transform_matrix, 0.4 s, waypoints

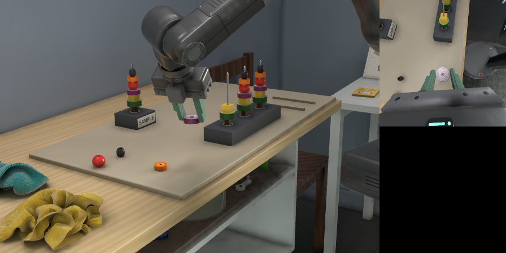R 351 403 128, 25 -43 -87, -87 -50 0, 36. Base. Camera -524 1080 461, 75 -58 -31, -62 -79 -3
matrix: 0.433 -0.867 0.247 0.351 -0.754 -0.499 -0.428 0.403 0.495 -0.001 -0.869 0.128; gripper: 0.036
base: 0.000 0.000 0.000

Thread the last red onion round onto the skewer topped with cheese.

matrix: 0.432 -0.867 0.249 0.387 -0.751 -0.499 -0.432 0.329 0.499 -0.001 -0.867 0.179; gripper: 0.035
